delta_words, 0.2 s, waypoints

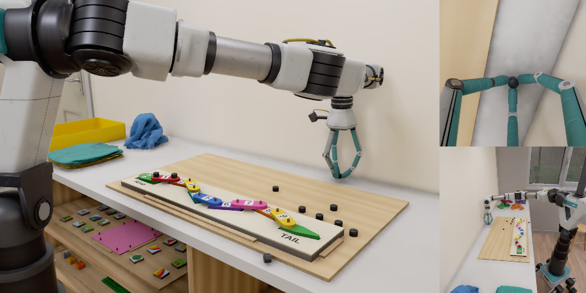R 349 385 1074, 4 100 4, 85 -6 53, 14, tips 0 -13 199, 13 8 200, -10 6 199. Base. Camera 409, -1 26 96, 100 2 0

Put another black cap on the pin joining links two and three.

R left 41 up 43 near 7 tipaway 0 close 14t500503499i495497498m505497499 B500500500
